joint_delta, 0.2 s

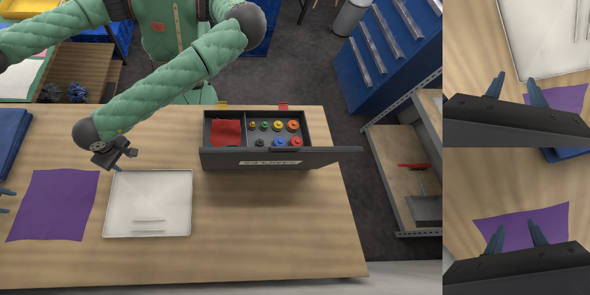R joints 95 46 -90 65 91 -94 -72, 966 -488 68, 0 0 -100, -100 -1 0, 48. L joints 118 10 -118 80 122 -76 -58, 841 -100 125, -1 0 -100, 89 -46 -1, 47. Torso joints 440. Base. Camera 1109 208 825, -42 5 -91, 2 100 4

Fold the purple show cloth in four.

R500500500500500500500500 L482445495420513497554500 B500500500
